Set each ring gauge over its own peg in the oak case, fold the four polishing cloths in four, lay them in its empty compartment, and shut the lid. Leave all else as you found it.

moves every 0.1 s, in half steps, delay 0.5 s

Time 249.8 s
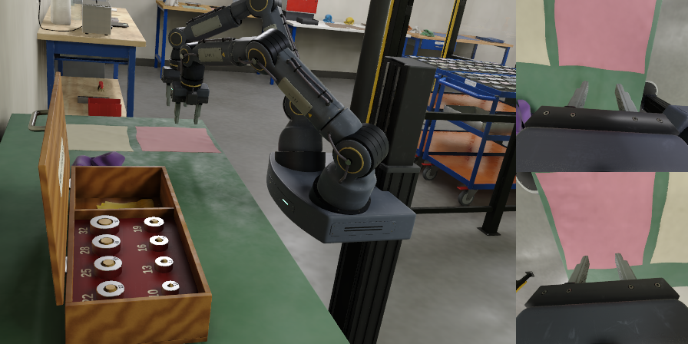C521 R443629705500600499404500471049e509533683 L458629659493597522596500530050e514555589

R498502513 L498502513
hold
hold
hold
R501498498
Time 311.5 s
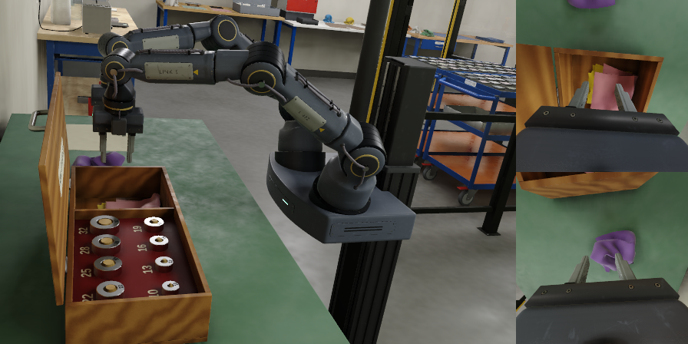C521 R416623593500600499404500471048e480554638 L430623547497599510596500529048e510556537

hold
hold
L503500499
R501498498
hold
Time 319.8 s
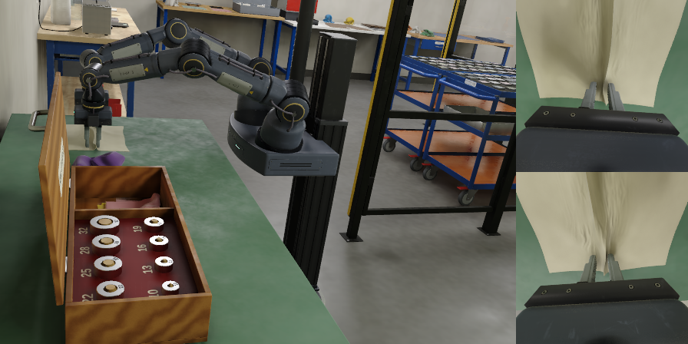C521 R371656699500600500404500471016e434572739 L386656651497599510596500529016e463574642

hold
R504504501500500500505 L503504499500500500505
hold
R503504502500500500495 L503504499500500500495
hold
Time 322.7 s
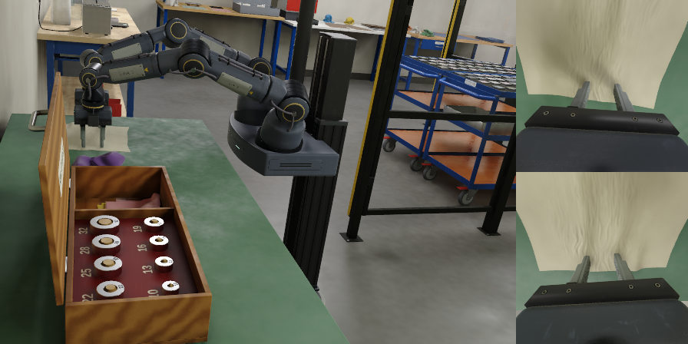C521 R371656699500600500404500471044e435571739 L386655651497599510595500530044e463574642

hold
hold
hold
hold
R503498502
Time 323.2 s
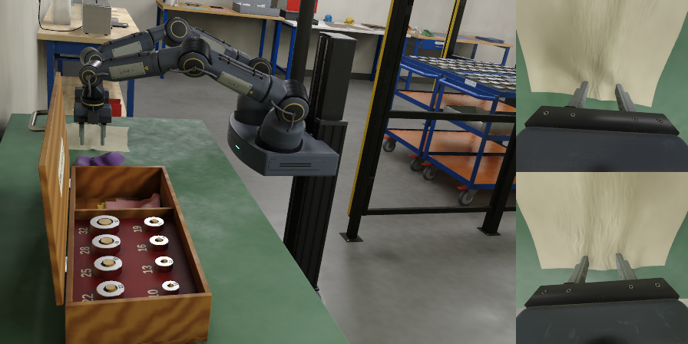C521 R372654699500600500404500471050e435570739 L386654651497599510595500530050e463573642

hold
R502498501
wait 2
R504498501500504500500 L500498500500504500500
R508498503500506500500 L498500499500508500500
R508502503500508500500 L496502499500508500500
R508504503500508500500 L494504498499508502500
R506508502 L498508499
R503508499 L503508499500502500500
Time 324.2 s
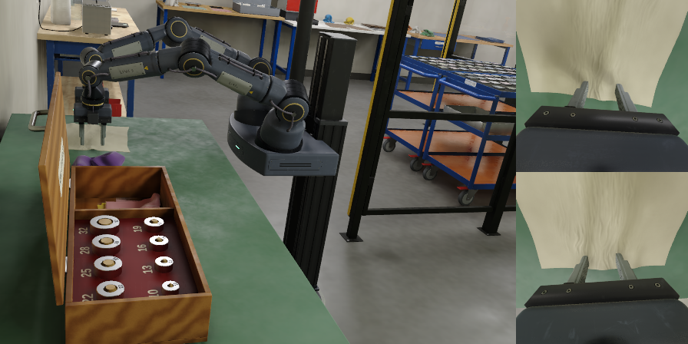C521 R372654699500600500404500471050e435570739 L386654651497599510596500529050e463573642

R503508499 L503508499
R503506499 L502506501
hold
hold
R503506499500500500492 L502506501500500500492
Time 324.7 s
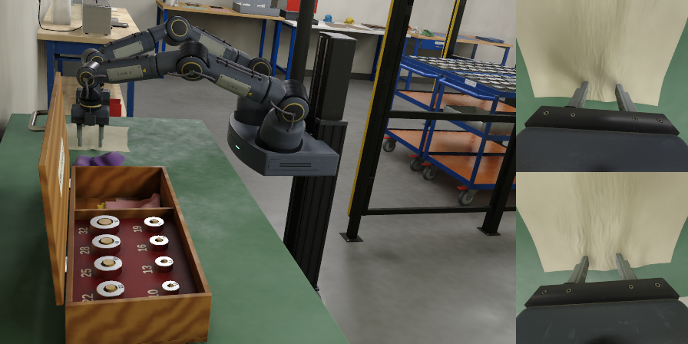C521 R373655700500600500403500476050e435569740 L385655651498599510597500523050e462576642

hold
hold
hold
hold
hold
R502506501500500500495 L504506501500500500495
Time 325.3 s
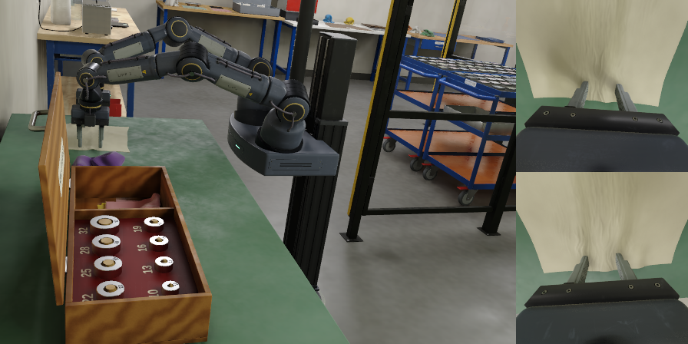C521 R373656700500600500403500476050e435570739 L385656651498599510597500523050e462577643

hold
hold
hold
R504506501500500500494 L503506502500500500495
hold
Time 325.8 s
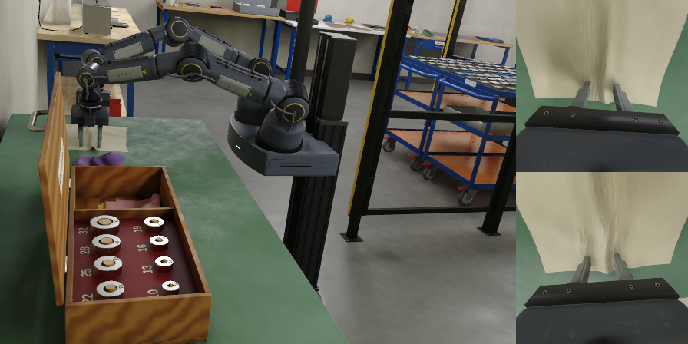C521 R373656700500600500403500477038e435570739 L385656651498599510597500523037e462577643

hold
hold
R502506501500500500495 L502506501500500500494
hold
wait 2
R502506501498500499494 L504506501503500499494
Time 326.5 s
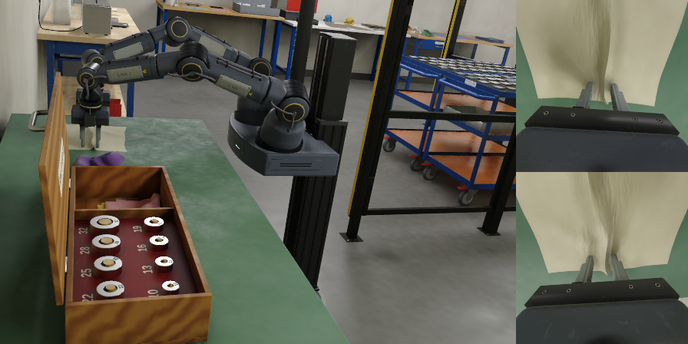C521 R373656700500600500403500477032e435570739 L385656651497600510597500523032e462576643

hold
L503506499500500500500
hold
R504506501500500500495 L503506499500500500495
hold
hold
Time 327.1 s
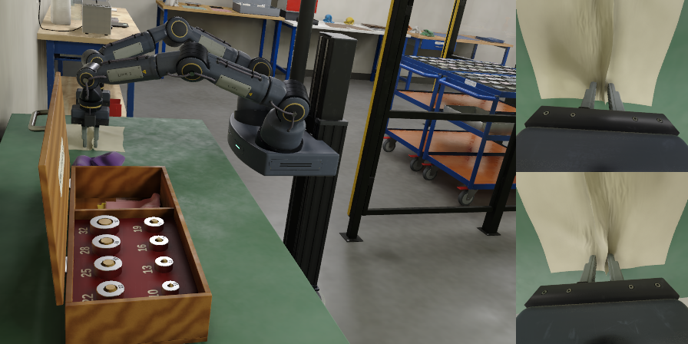C521 R373656700500600500403500477021e435570739 L385656651498599510597500523021e462577642

hold
R502506501500500500492 L503506502498500499492
hold
R503506502500500500497 L502506501500500500497
hold
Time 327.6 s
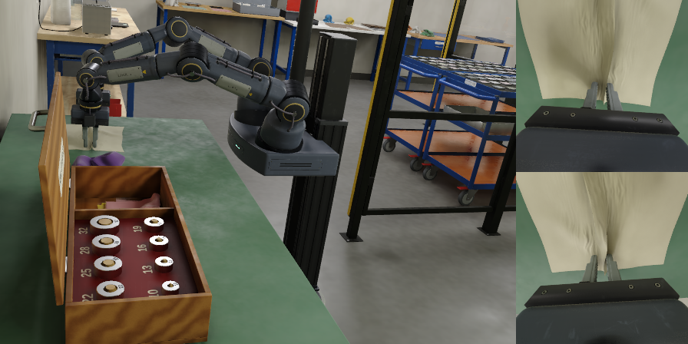C521 R373656700500600500403500477016e435570739 L385656651497599510597500523016e462577642

R504506501500500500505 L503506499500500500505
hold
R504506501501500498495 L504506501500500500495
hold
hold
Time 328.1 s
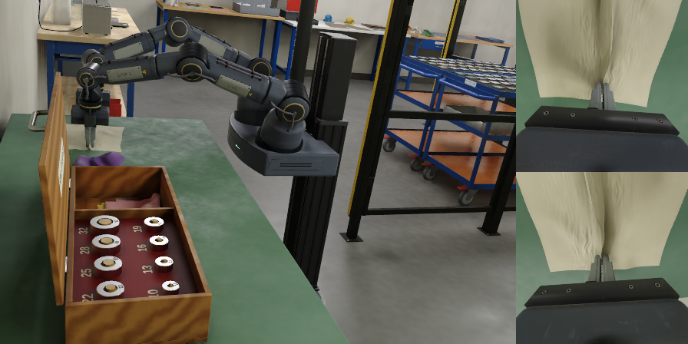C521 R372656699500600500403500477002e435570739 L385656651498599510597500523002e462577643

hold
hold
hold
hold
hold
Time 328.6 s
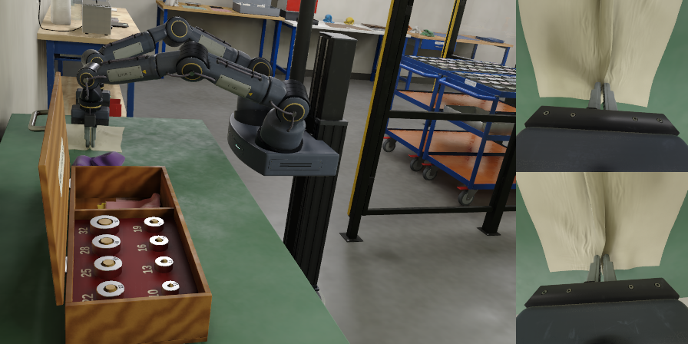C521 R373656699500600500403500477005e435570739 L385656651497599510597500523004e462576642

R503498502 L503498499
R503490502 L503490499
R503478502 L503478502
R504468501 L503468502
R503462499 L504462501
R503458499 L504458501
R509454501500498500500 L511456502
R518452505 L518452505
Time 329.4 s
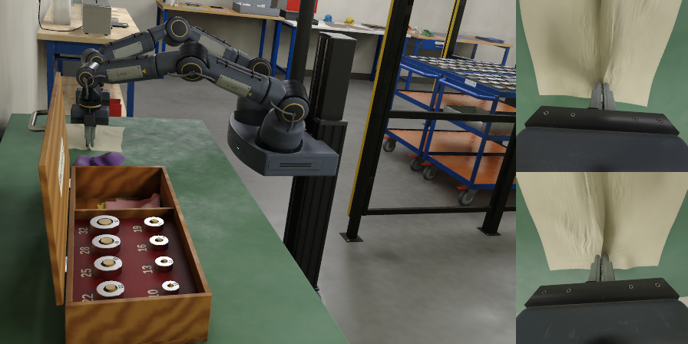C521 R373655700500600500403500477002e435569739 L385654651498599510597500523002e462576642

R526450508 L529450508502498501500
R530450509500498500500 L535450509
R534448511 L541450511503498499500
R540450513500496500500 L544452513503496499500
R544454513 L549454514
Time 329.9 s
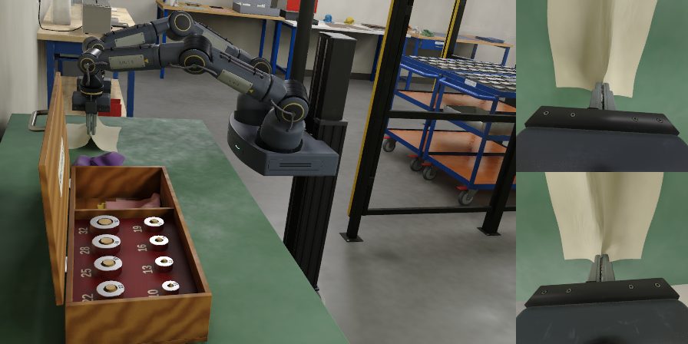C521 R374644700500600500403500476002e437564740 L386644651498599510597500523002e464571643

R544458513500496500500 L549458514500498500500
R541462514 L549462514503496499500
R540468513501498498500 L546468514
R536476510501498498500 L541474511
R532482510500498500500 L536480510500498500500
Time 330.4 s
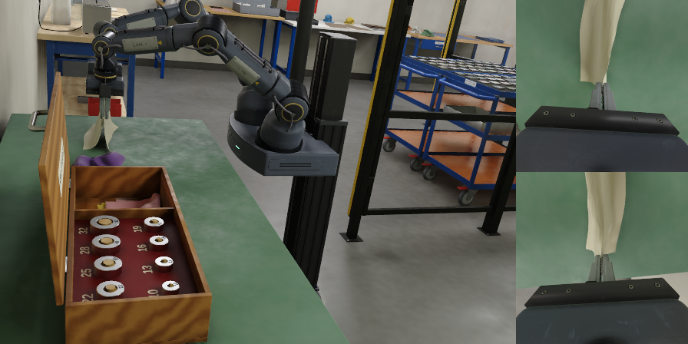C521 R383630703500600500403500474002e444552746 L396630654496599512597501526002e473556640

R526488508 L530488509
R520494506500498500500 L521496505502498501500
L511500502
L506500502
hold
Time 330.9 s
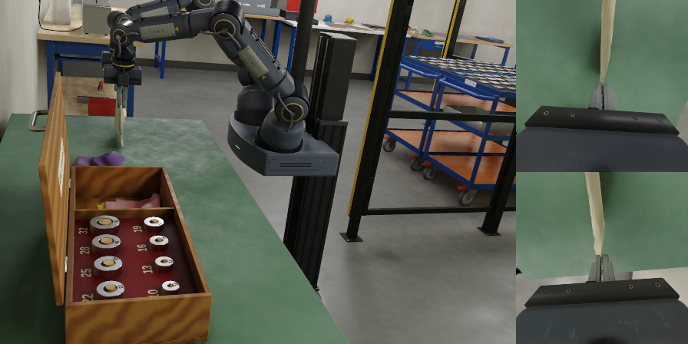C521 R393622706500600500404500472002e452541752 L408622658496599513596500528002e484544638

hold
hold
hold
hold
hold
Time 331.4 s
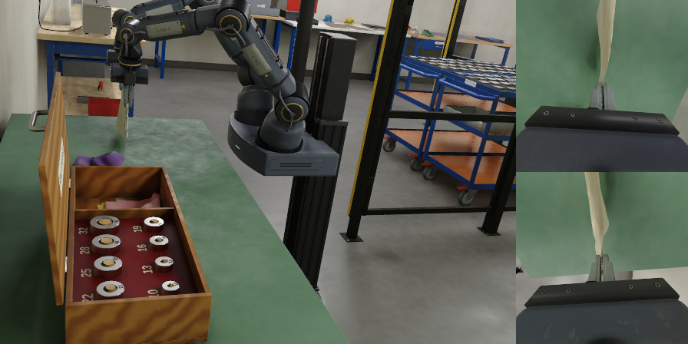C521 R396621707500600500404500471002e455539754 L411621659495599513596500529002e488540637

hold
hold
hold
hold
hold
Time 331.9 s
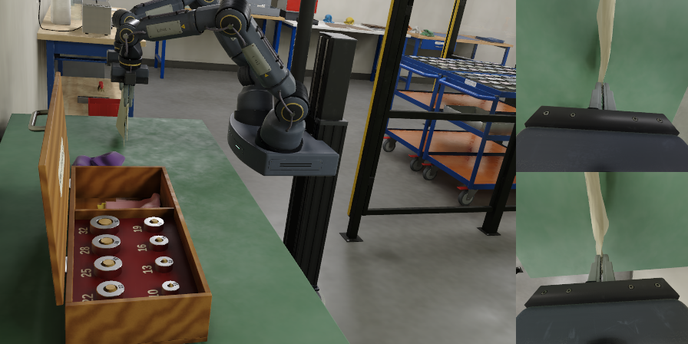C521 R396621707500600500404500471002e455539754 L411621659495599513596501529002e488540637

hold
hold
hold
hold
hold
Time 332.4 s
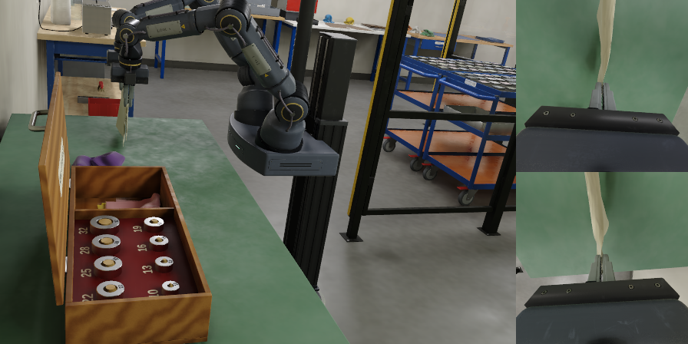C521 R396621707500600500404500471002e455539754 L411621659495599513596501529002e488540637

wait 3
R504498501
R514498507 L513498506
R524498514 L524498514
R535498524 L536498522
R543498529 L544498528
R552498533 L551498535
R557498537 L557498537503500499500
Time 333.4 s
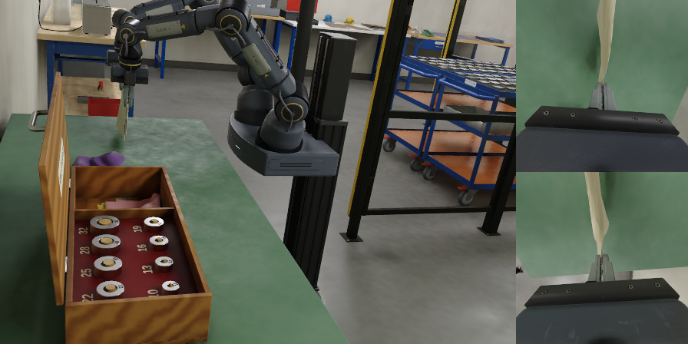C521 R396621707500600500404500471002e455539754 L411621659495599513596501529002e488540637

R564498541 L565498540
R567500544 L569498545
R572498547 L572498547
R572498547 L572498547
R570498546 L570500546503500499500
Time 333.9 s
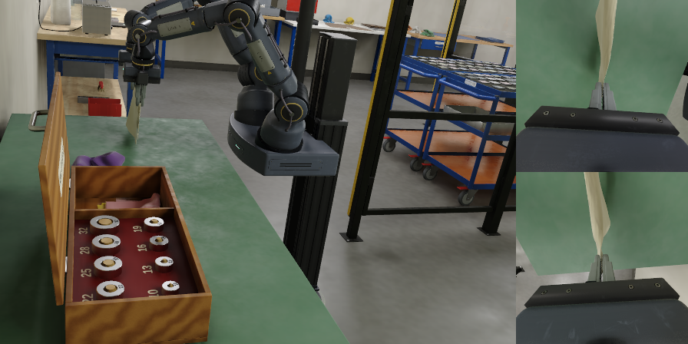C521 R406621714500600500404500471002e462533761 L421621665495599513596501529002e495535638

R569498545 L569500545
R564498541 L567498541
R561500539 L562498537
R554500535 L554498535502500501500
R547498530 L546498529
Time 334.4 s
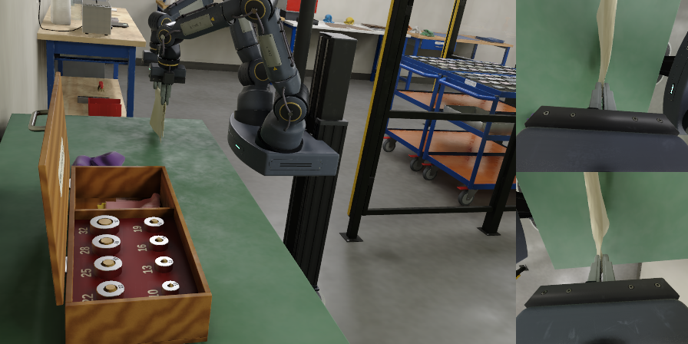C521 R424621726499600500404499471002e477526772 L440621678495599514596501529002e506528639

R537498523 L537498523
R529498518 L529500518
R516500509 L516500509
hold
hold
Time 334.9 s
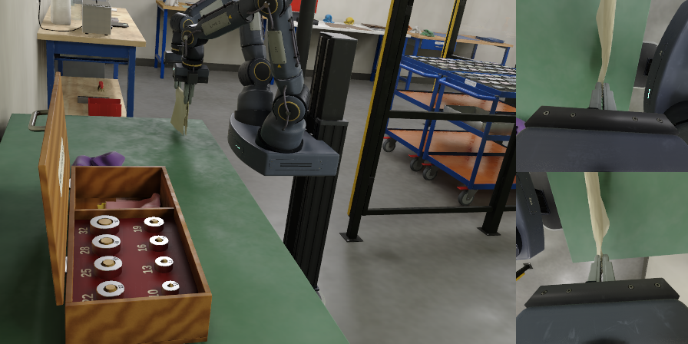C521 R440621736500600500404500471002e493523782 L455621688495599516596500529002e516524641

hold
hold
hold
hold
hold
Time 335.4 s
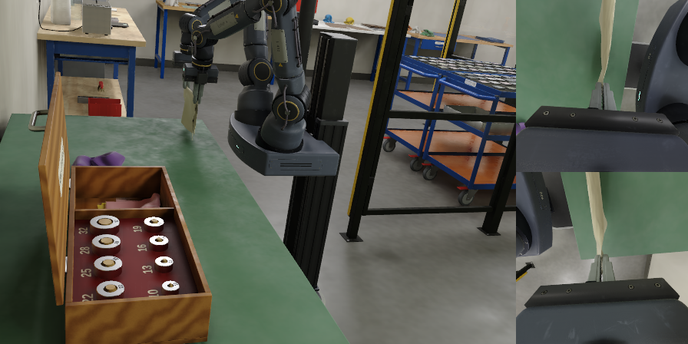C521 R447621741500600500404500471002e499523785 L462621693494599516596501529002e518523641

hold
hold
hold
hold
hold
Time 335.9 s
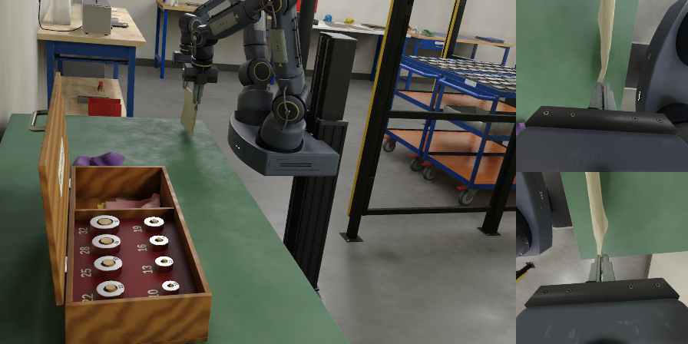C521 R447621741500600500404500471002e499523785 L462621693495599516596501529002e518523641

hold
hold
hold
hold
hold
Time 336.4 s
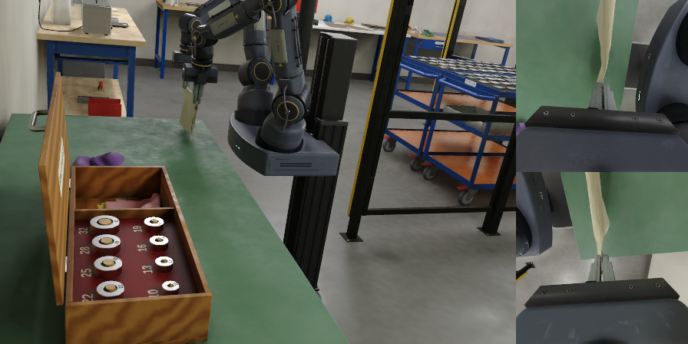C521 R447621741500600500404500471002e499523785 L462621693495599516596500529002e518523641

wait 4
B500502500
B500507500
B499516500
B499526500
B499534500
B498542500
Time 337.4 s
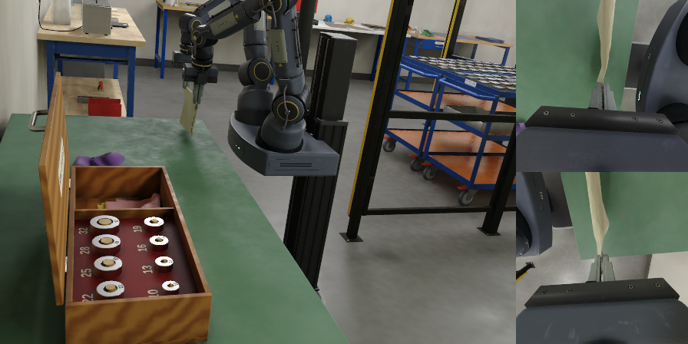C521 R447621741500600500404500471002e499523785 L462621693495599516596501529002e518523641

B498548500
R502498501 B498556500
B498561501
B497563501
B497567500
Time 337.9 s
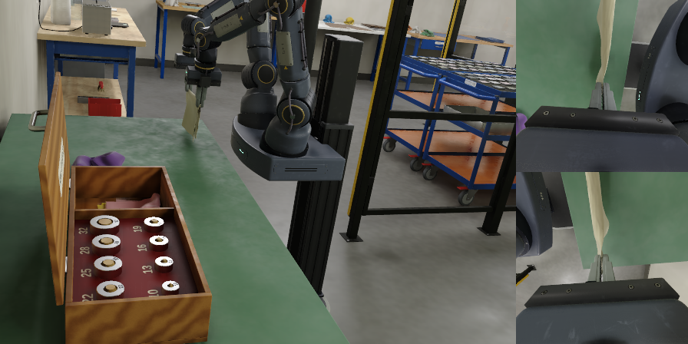C521 R451621729500600500404500471002e502523774 L466621680495599516596501529002e522523631

B498567500
B498569500
B497566500
B497565500
B498560501
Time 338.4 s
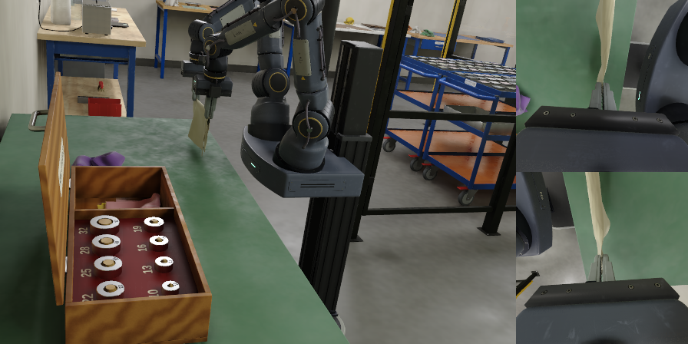C521 R462621698500600500404500471002e513523745 L477621649495599516596500529002e532523601

B498555501
B498551500
B498543500
B499536500
B499528500
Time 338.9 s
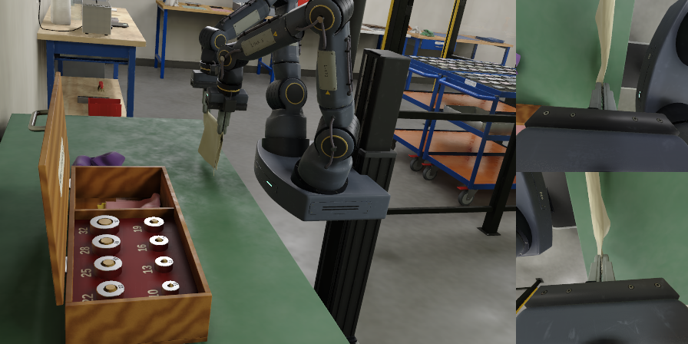C521 R474621663500600500404500471002e525523710 L490621614494598516596501529002e545523567

B499518500
B499509500
hold
hold
hold
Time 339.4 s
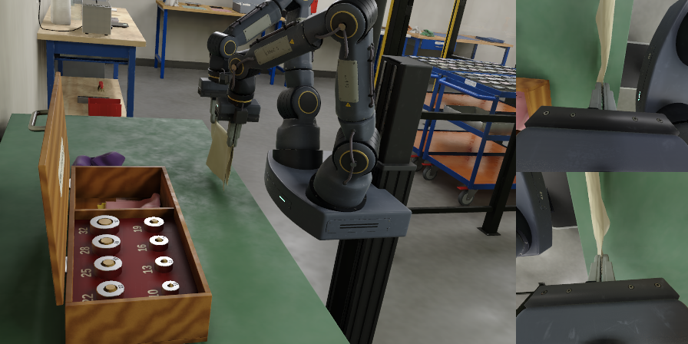C521 R482621641500600500404500470002e533523685 L497621593494599516596501529002e553523542

hold
hold
hold
hold
R500498507 L500498507
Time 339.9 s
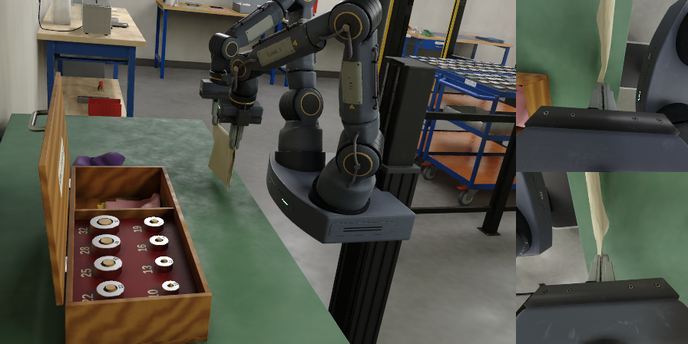C521 R483621637500600500404500470002e535523680 L499621589495599516596501529002e555523537

R499498516 L497498515
R496498524 L496500524
R494500530 L494500530
R492500533 L492498533
R491498538 L490498536
R491498542 L490498539
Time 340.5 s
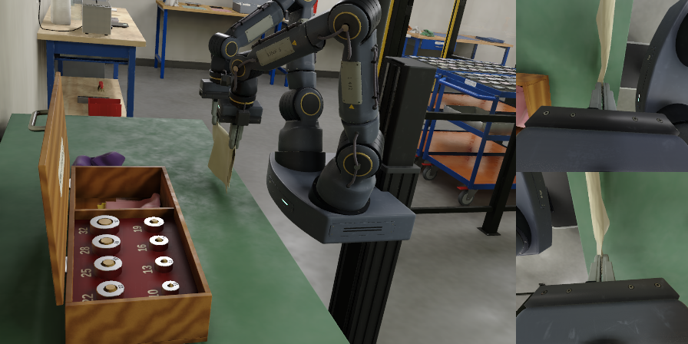C521 R483621638500600500404500470002e535523681 L498621590495599516596500529002e555523538

R491498542 L491498542
R489498541 L489500541
R490498539 L488500538502500501500
R491498535 L491498535
R494498530 L494498530
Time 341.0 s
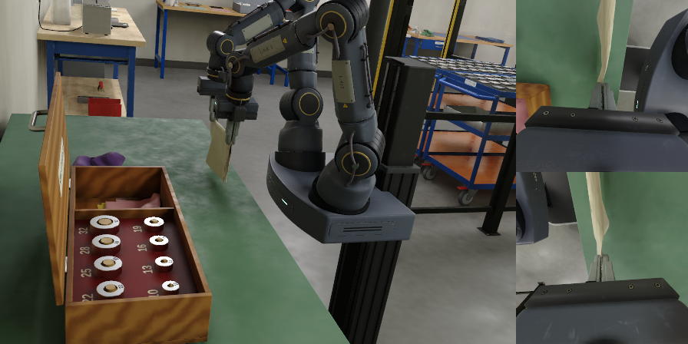C521 R480621647500600500404500470002e538523682 L495621599495599516596500529002e549524542

R496500524 L496498524
R498500518 L497500515
R499508509501500498500 L500508507501500498500
R500516500502500497500 L500518500502500497500
R492522494502500494500 L491522496502500494500
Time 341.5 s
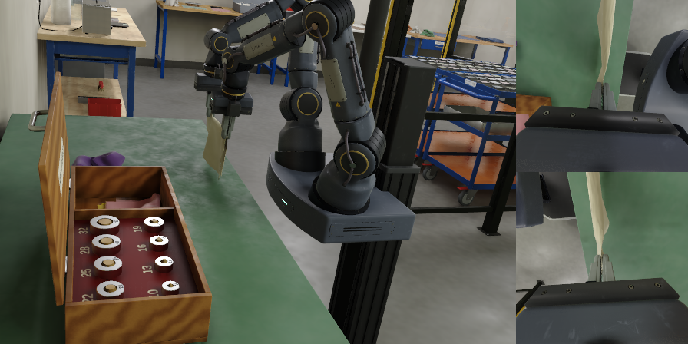C521 R477621658500600500404500470002e540523682 L492621609494598516596501529002e542525548

R481522492503500492500 L481522492503502492500
R477522491504500491500 L477522491504502491500
R477520491504500491500 L478522490502502489500
R478520493503500488500 L478522490503502488500
R478522493503500488500 L477522491505502486500
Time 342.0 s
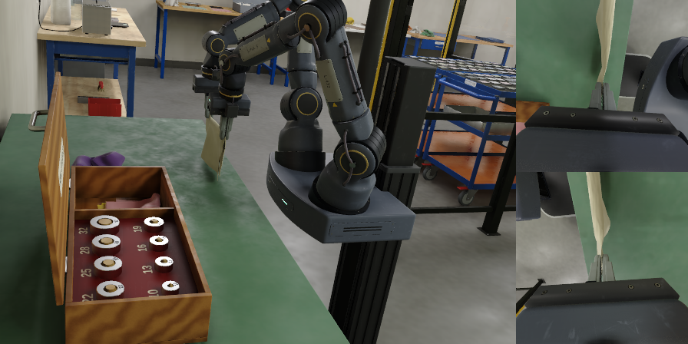C521 R476623661502600501404502471002e538523682 L491623612496598517596499529002e539527551

R477522491505500486500 L477522491505502486500
R478520493505500486500 L478520493505502486500
R480522491506500485500 L478520493506502485500
R478522490506500485500 L478522490506504485500
R477522491504500483500 L478522490505504486500
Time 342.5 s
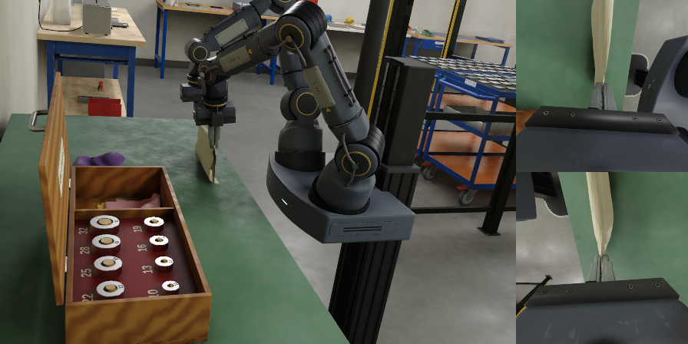C521 R469630659513599504405513471002e523525678 L484630610507598520595487527002e529533550

R477520491504500483500 L477522491504502483500
R478520493505500486500 L477522491504502483500
R477522491505500486500 L477522491505504486500
R478522493505500486500 L478522493505504486500
R478522493505500486500 L478522493505502486500
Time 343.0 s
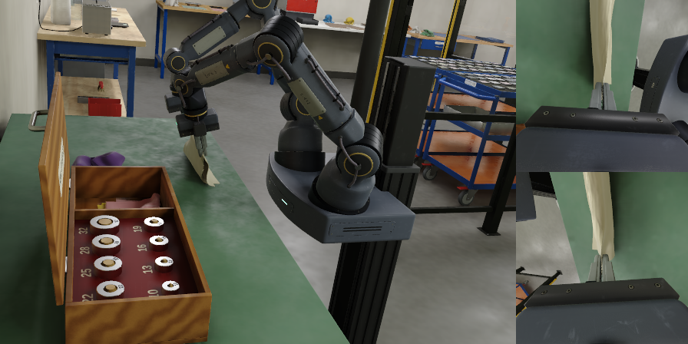C521 R462636657525596508408527472002e506530672 L477636608520595524594474524002e518542549

R477520491503500488500 L477522491503502488500
R477520491503500488500 L477522491502502489500
R477522491504500491500 L477522491502502489500
R478522493503500492500 L480522491503502492500
R478520493502500494500 L480522491502500494500
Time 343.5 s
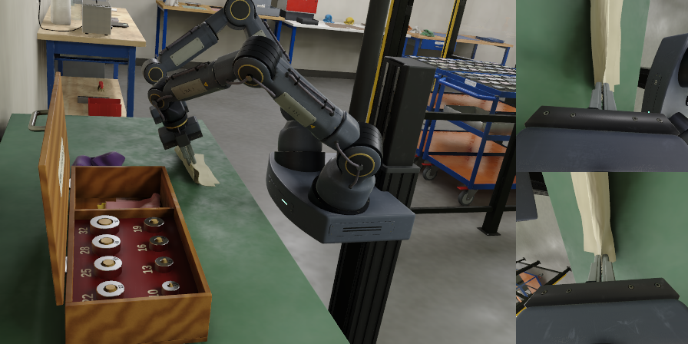C521 R455643654540591513413542473002e491540667 L470643606536589528589458519002e508554549

R478520493502500494500 L477520491501500496500
R478512493 L477512491501500498500
R480502491 L481502492
R488498492 L489498495
hold
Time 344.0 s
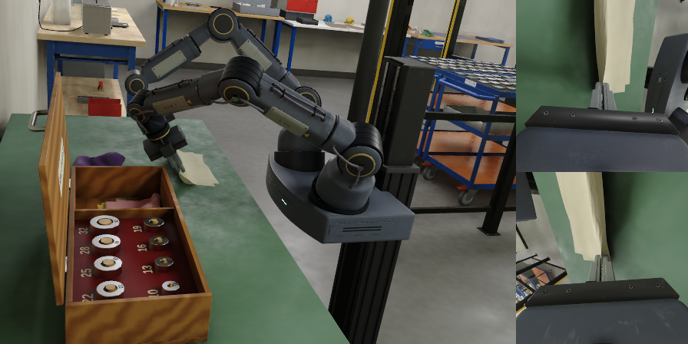C521 R448649652549586515418551475002e481550662 L463649604545585529585450517002e500567551

R503498499
hold
hold
hold
hold
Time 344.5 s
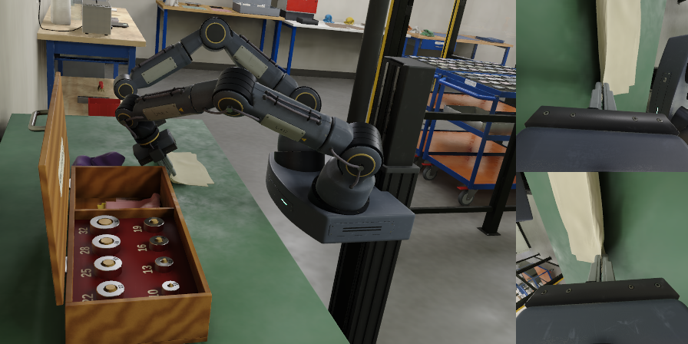C521 R442652651551585515419553475002e476557659 L457651602546584530584448517002e497574553

R502498497
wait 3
R503498499500498500500 L506500499501500498500
R503498499500496500500 L509500501501498498500
R501498498500496500500 L511500502500496500500
R503500499500494500500 L512500503500494500500
R503500499500492500500 L515502503500492500500
R503500499502492501500 L515502503500492500500
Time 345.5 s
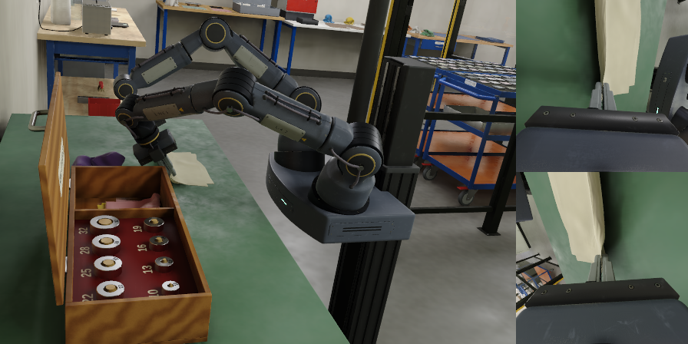C521 R442651650551585515419553475002e476557659 L457651602546584530584448517002e497574553

R503500499502494501500 L515502503500492500500
R501500498500494500500 L512502503500494500500
L511502502500496500500
R503498499500496500500 L509500501500496500500
hold
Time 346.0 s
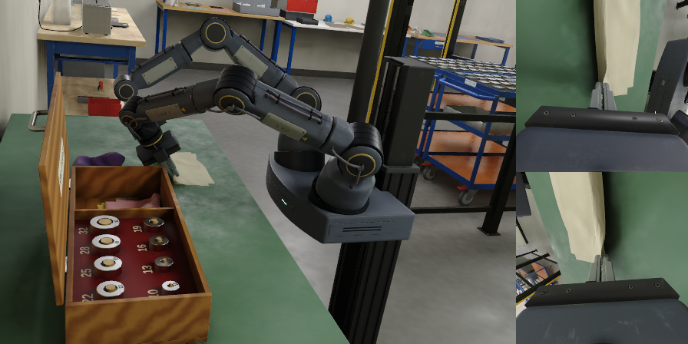C521 R442652650550585518420553471002e476557658 L460652603545583532583448520002e498572552

L503498499
hold
hold
R503498499500500500510 L503498499498506499510
R501498498500500500520 L501498498496510499520
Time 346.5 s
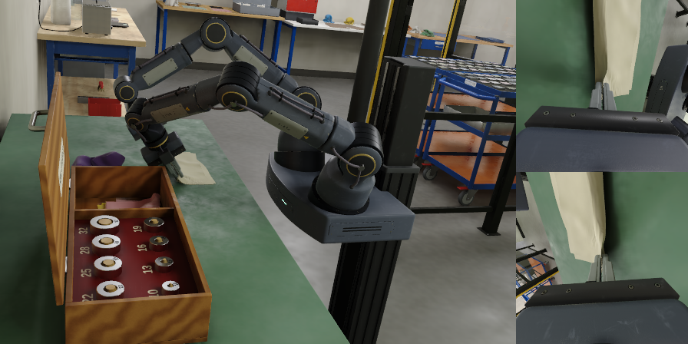C521 R442652650549585520422553467002e476557658 L462653604543584534582448524002e499570550

R497496498499500502500 L498496499493514503500
R493494495498500506500 L495494497492518504500
R487492494496500509500 L489490495490516508500
R483490493495500514500 L486488493492512512500
R480488494494500515500 L485488494495506514500
R483486493494500513500 L485486494495500514500
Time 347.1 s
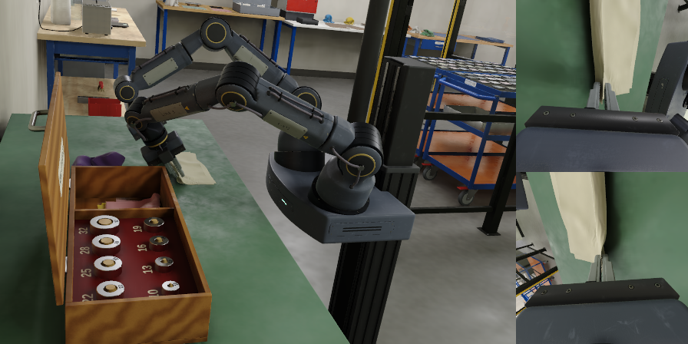C521 R442652650548585521422552467002e476557658 L462653604545584530583448522016e499570552

R487482494494500515500 L489480495496498517500
R491476496493500517500 L493476495496500517500
R496468495493504517500 L498468496496502517500
R499464497494510515500 L499464497496506519500
R503458499493514517500 L501458498498510521500
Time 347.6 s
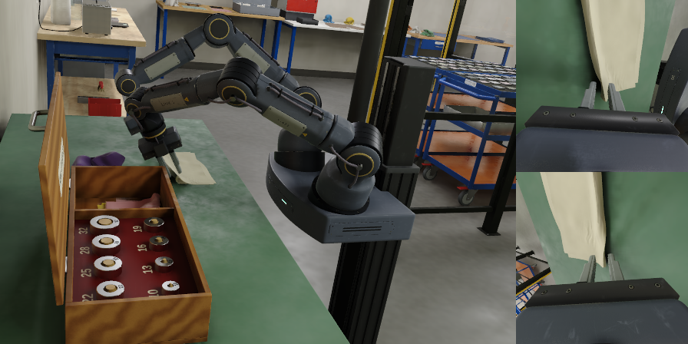C521 R437650649539591517417542465022e478554659 L458650603539590519589458516022e499569557

R504454501491516520503 L503452499498512521503
R510450500491518520500 L503450499497514522500
R518452502494522520505 L504452501499516523505
R525456505494524520500 L506458499501520520500
R532462507495526518500 L506462499500522517500
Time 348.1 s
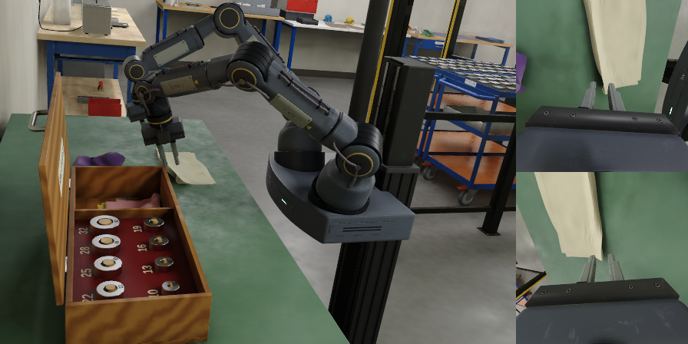C521 R435642648525596509410527467022e484546663 L456642602524596515595474515022e504559556

R536470510495530514500 L506470502500524514500
R541478511496530509504 L506478502502526511504
R545486512497532505500 L507486500502528504500
R547494513499534502500 L508494498502530501500
R549498514498534499500 L507500500502532501500
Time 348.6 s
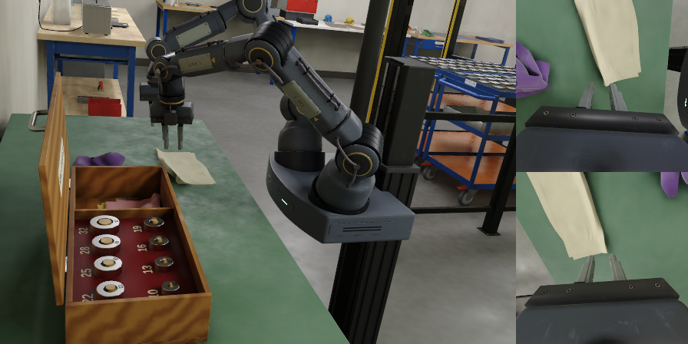C521 R439630649506600499401506485027e499534670 L457630602506599512600494499027e513546554

R550498512497536501505 L507500500500532500505
R548498508497536501500 L507498500501532498500
R547500503497538501500 L507498500503534499500
R543500493497538501500 L504500505503534499500
R540500488497536501505 L503500509500532500505
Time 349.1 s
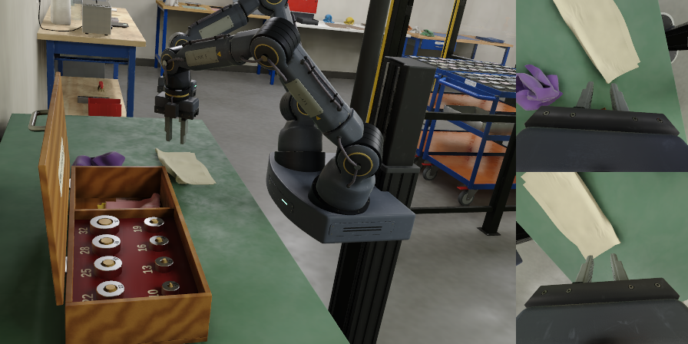C521 R451626653499600496401500516031e515527674 L458626603503599512596500472031e516544551

R533500484499536502500 L500500517500532500500
R529500479499536502500 L498502521501532498500
R521502473496536502500 L496502524501532498500
R514502469496534502504 L495502525500532500504
R511502466499532502500 L494502527502530501500
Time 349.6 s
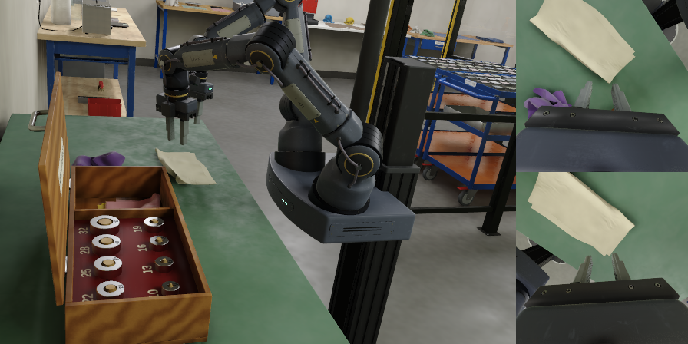C521 R463626654496600493413500550041e526524678 L459626604508599511582500443041e514546550

R511502466499532502500 L493502532502528501500
R513502467499530502500 L493502532500524500500
R513500467499528502503 L493502534501524498503
R513502467499524502500 L492502533501522498500
R511502469499522502500 L493502532500520500500
